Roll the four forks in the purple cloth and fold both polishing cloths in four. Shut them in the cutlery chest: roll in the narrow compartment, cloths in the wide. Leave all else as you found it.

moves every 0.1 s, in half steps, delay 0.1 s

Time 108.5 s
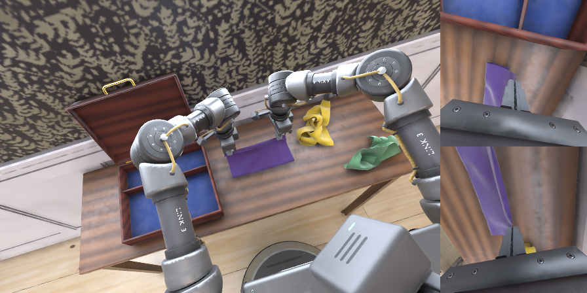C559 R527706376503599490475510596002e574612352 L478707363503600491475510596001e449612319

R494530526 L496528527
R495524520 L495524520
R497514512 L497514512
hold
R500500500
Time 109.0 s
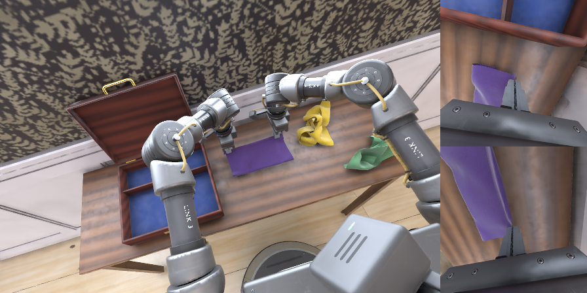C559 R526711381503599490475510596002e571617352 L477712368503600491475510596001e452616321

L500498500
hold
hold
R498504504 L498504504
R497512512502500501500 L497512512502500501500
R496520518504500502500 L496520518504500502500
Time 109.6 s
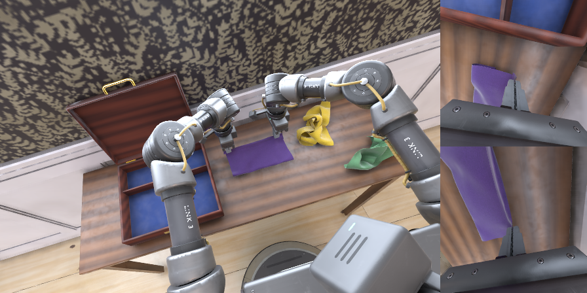C559 R525712381503600490475510596002e570618352 L477712369503600491475509596001e452617321

R495522520506500501500 L495522520504500502500
R496522518508500502500e500524504 L496522518506500501500
R497520516510500503500e505526507 L498522514510500503500
R498518513510500503500 L497520512510500503500
R497518510510500503500 L499516511510500503500
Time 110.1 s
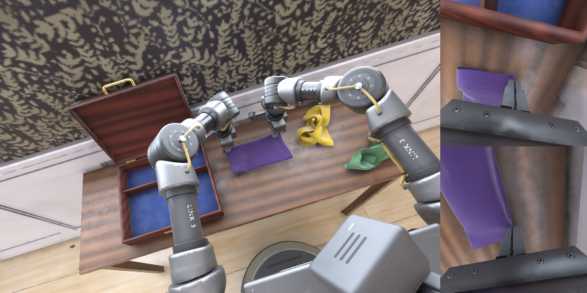C559 R524718386501600497475503597002e570623354 L475718373501600497475503597001e453621322

R497512505 L499512506508500502500
R499506502504500502500
R500500500
hold
hold
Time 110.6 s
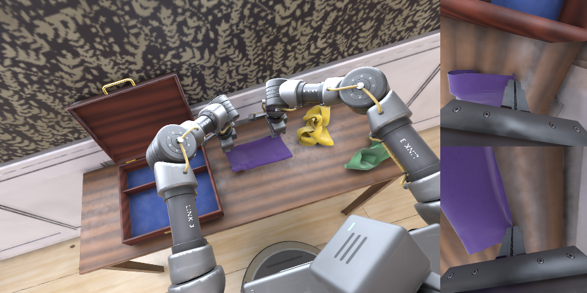C559 R524719387500600500475500597002e571624354 L475719374500600501475499597001e452622322

hold
R500500500500500500510 L500500500500500500510
R500500500500500500507 L500500500500500500507
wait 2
R500500500500500500509 L500498500500500500508
hold
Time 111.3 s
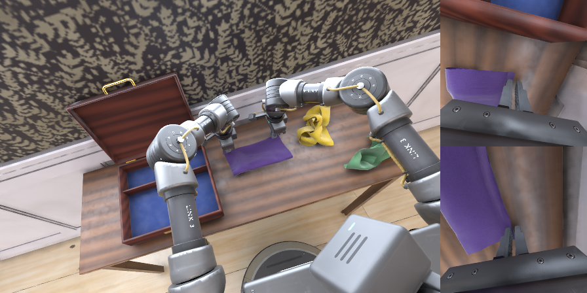C559 R524719387500600500475500597008e571624354 L475720374500600501475499597007e452622322

hold
L500500500
R500496500500500500503 L500498500500500500504
R500488500 L500490500
R501478498 L500480500
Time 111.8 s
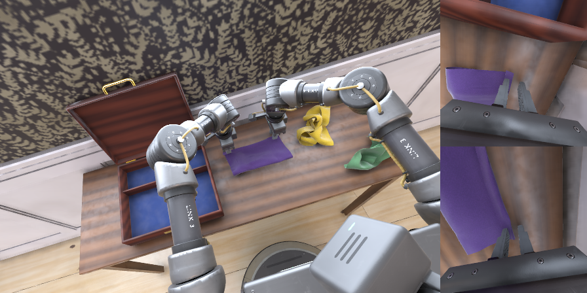C559 R524719387500600500475500597020e571623354 L475719374500600501475499597019e452621322

R501472498 L498472499
R501474498 L499472497
R500484500
R500494500500500500503 L502494501500500500503
L502500501
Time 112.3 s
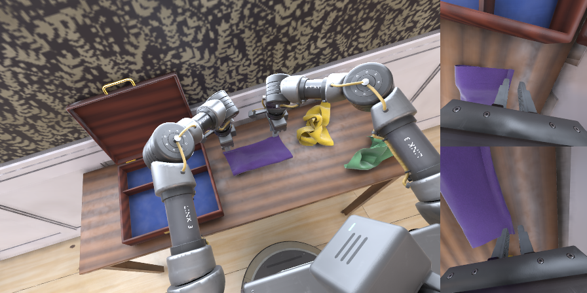C559 R524714386500600500475500597020e572620354 L475714374500600501475499597019e451618321

hold
hold
hold
R515480492497500505500 L506486492500500500508
R530460483496500513500 L515474483500500500517
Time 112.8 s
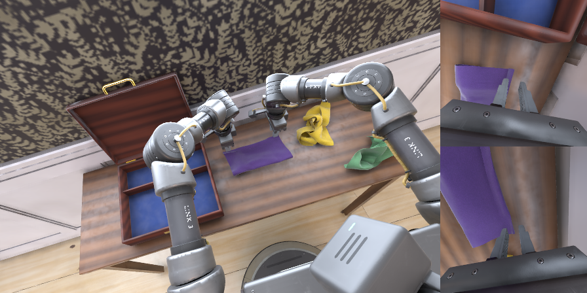C559 R525713386499600500475500597023e574619354 L476713374500600501475499597030e451618321

R543448476495500520500 L523466475
R547452471494500522504 L528470474500500500509
R548460470494500522500 L534482472
R549470468493500523514e618486499 L539494470498500499509
R550476464492500525500 L550500466
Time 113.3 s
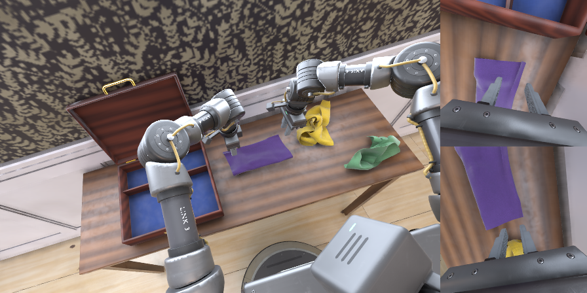C559 R536702379481598496475499597037e602613356 L483708367500600501475499597058e450613320

R553480463492500527509 L557500465500500500507
R554482462493500528500 L563500466
R552486461493500528504 L563500470500500500503
R545490462492500527500 L559500475
R540496464491500529500 L553502481
